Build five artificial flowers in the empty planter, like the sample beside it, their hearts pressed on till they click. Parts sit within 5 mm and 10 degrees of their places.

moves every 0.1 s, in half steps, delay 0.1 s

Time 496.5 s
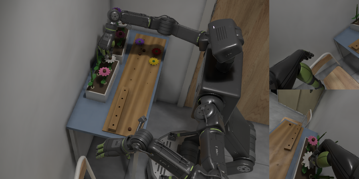C553 R486824553509599494449499414000t515539625i517549625m507544573r490540565l479539558e563792580 L495797390500600500597500474096t515512623i521394624m504394625r487393622l472396602e582764346

R503530505t505540479i508464477m500500497r500500497l500501498
R503530505t505535483i507469482m500500497l500500498
Rt504529486i506473485m500500497r500500497l500500498
Rt503524490i504478489m500500497r500501498l500501498
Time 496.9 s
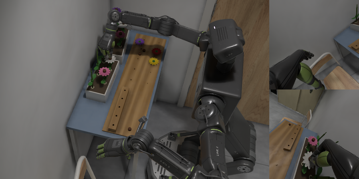C553 R485824553508599493449498414000t515540625i517549625m507544569r490540561l479540555e563793580 L495797390500600500597500474096t515512623i521394624m504394625r487393622l472396602e581764346

R503524508t502518493i503483493m500500499l500501499
R503514508t501513496i502489496r500501500l500500501
R502504506t501510497i501491497m500500502r500501501
R500494507t500500499i499502500m500500504r500500502
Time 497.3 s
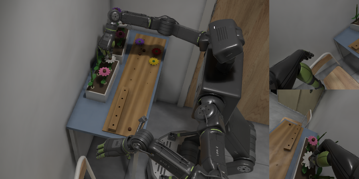C553 R486824553508599493449498414000t515540625i517549625m507544567r490541559l478540554e563793580 L495797390500600500597500474096t515512623i521394624m504394625r487393622l472396602e581764346

R499488506t500490499i498515500m500500506r500498503l500500503
R499486506t501486499i498519500m500500506r500498504l500500503
R500488504
R502492503t500493500r500500502l500500502
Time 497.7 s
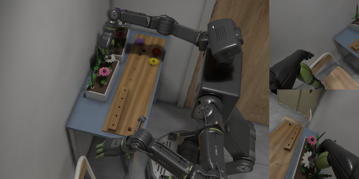C553 R485822554509599494449499414004t515532624i516559625m507544573r490539563l478540557e562791579 L494797391500600500597500474096t515512623i521394624m504394625r487393622l472396602e581764346

Rr500501502
Rl501499502
hold
hold
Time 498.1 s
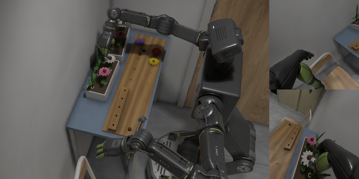C553 R485822555509599494449499414016t515525624i515568625m507544574r490540565l478540559e562791579 L494797391500600500597500474096t515512623i521394624m504394625r487393622l472396602e582764346

hold
R504510495
R505522490501500502500t500505500i500496500
R507522493
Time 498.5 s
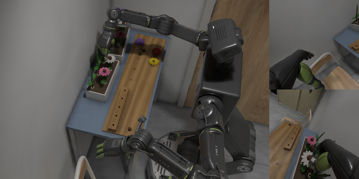C553 R485822554509599494449499414016t515525624i515568625m507544574r490540566l479539560e562791579 L494797391500600500597500474096t515512623i521394624m504394625r487393622l472396602e582764346

R506514498t500505500
R503506501t500504500i500496500
Rt500504500i500496500
Rt500504500
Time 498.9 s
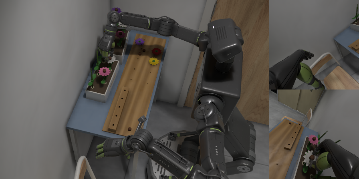C553 R485826553509599495449500414008t515531624i515564625m507544574r490540566l479539560e563794580 L494797391500600500597500474096t515512623i521394624m504394625r487393622l472396602e582764346

Rt500501500i500499500
R504494502t500502499i500498499m500500498r500500499l500500498
R502490503t500504499i500496499m500500497r500501498
R502490503
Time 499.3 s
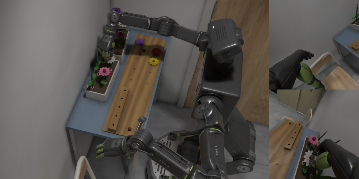C553 R485826553509599495449500414007t515531625i515563625m507544574r490540566l479539559e563794580 L494797391500600500597500474096t515512623i521394624m504394625r487393622l472396602e582764346

R504492502m500500498r500501498l500501498
R504494502
hold
hold
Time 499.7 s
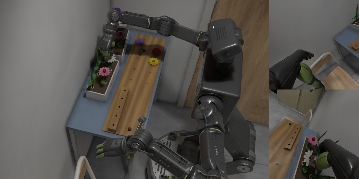C553 R485825553509599494449500414006t515532625i515563625m507544571r490541563l479540557e563793580 L494797391500600500597500474096t515512623i521394624m504394625r487393622l472396602e582764346

hold
hold
R504502502
R504506502
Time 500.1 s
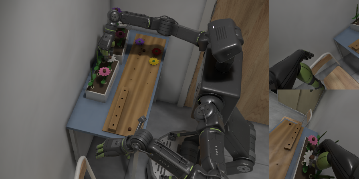C553 R485825553509599494449500414006t515532625i515563625m507544571r491541563l479540557e563793580 L494797391500600500597500474096t515512623i521394624m504394625r487393622l472396602e582764346

hold
hold
hold
hold
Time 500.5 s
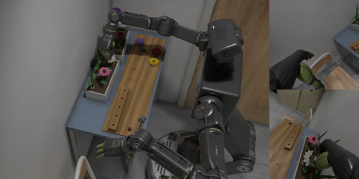C553 R485826553509599494449500414006t515532625i515563625m507544571r491541563l479540557e563793580 L494797391500600500597500474096t515512623i521394624m504394625r487393622l472396602e582764346

R503500501t500502500i500498500
Rt499500500i500499500
Rt500498500i500502500
Rt500496500i500504500
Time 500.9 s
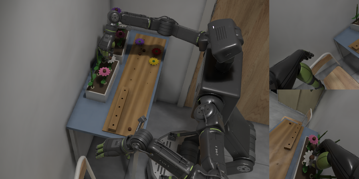C553 R485826553509599494449500414007t515531625i515563626m507544571r491541563l479540557e563794580 L494797391500600500597500474096t515512623i521394624m504394625r487393622l472396602e582764346

Rt501493500i500507500m500500501r500500501l500500501
Rt501495500i500504500m500500502r500500502
Rl500500502
Rm499500502
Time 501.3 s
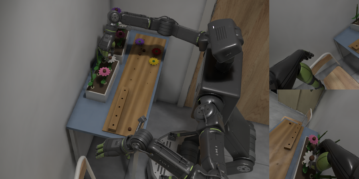C553 R485826553509599494449500414016t515525625i515568626m507544573r491541564l479540558e563794580 L494797391500600500597500474096t515512623i521394624m504394625r487393622l472396602e582764346

Rr500499501
Rl500499501
R501488502t500489500i500511500m500500501
R499470503t500478500i500522500
R511460510r499500501
R536466522500498500500
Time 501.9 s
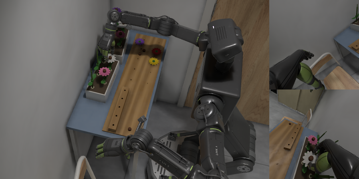C553 R485822554509599494449499414037t515511625i515583626m506544574r491540565l478539559e563791580 L494797391500600500597500474096t515512623i521394624m504394625r487393622l472396602e582764346

R562488534501490502500
R582514540501480502500e558518551
R589532543499474503500e567524550
R591542542499470503500e568524544
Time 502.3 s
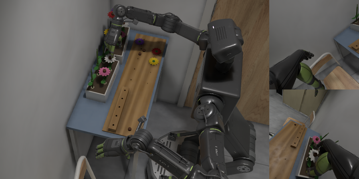C553 R496821560508600496456500410049t515503625i515590626m506544574r490540566l478539559e571793588 L494797391500600500597500474096t515512623i521394624m504394625r487393622l472396602e582764346

R590546540499470503500e569526537
R589548538499472503500e568522532
R589550538499472503500
R587550540499470503500
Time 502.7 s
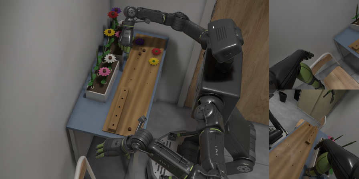C553 R517832569505600498478499402049t515503625i515590626m506544574r490540566l478539559e591800598 L494797391500600500597500474096t515512623i521394624m504394625r487393622l472396602e581764346

R586552538499470503500
R583554537499472503500
R582556536499472503500
R580556537499472503500
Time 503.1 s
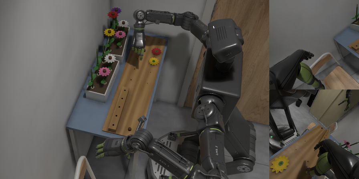C553 R535844577503600499500499400049t515503625i515590626m506544574r490540566l478539559e605802602 L494797391500600500597500474096t515512623i521394624m504394625r487393622l472396602e581764346

R572552530499474503500
R559546526501478502500
R546538520500482500500
R534530516500488500500
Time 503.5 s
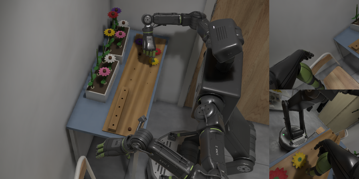C553 R548854583501600500516500401049t515503625i515590626m506544574r490540566l478539559e613801604 L495797391500600500597500474096t515512623i521394624m504394625r487393622l472396602e581764346

R523524509500490500500
R516518506
R509512504500496500500
R507506503
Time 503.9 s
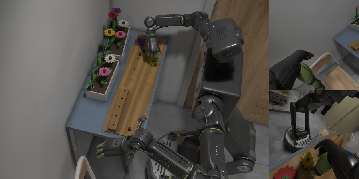C553 R553859586500600500524500403049t515503625i515590626m506544574r490540566l478539559e616802604 L495797391500600500597500474096t515512623i521394624m504394625r487393622l472396602e581764346

R503504501501498502500
hold
R502498499500500500500
hold
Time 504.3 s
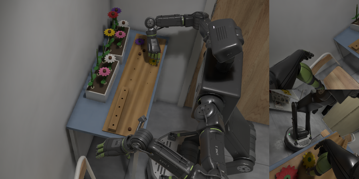C553 R554861586500600500525500403049t515503625i515590626m506544574r490540566l478539559e616802604 L495797391500600500597500474096t515512623i521394624m504394625r487393622l472396602e581764346

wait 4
R497500499
hold
hold
hold
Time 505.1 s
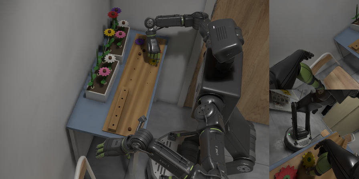C553 R554861586500600500525500403049t515503625i515590626m506544574r490540566l478539559e616802604 L495797391500600500597500474096t515512623i521394624m504394625r487393622l472396602e581764346

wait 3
R500512500
R496528500
R496534500
R497528499t500503500i500496500
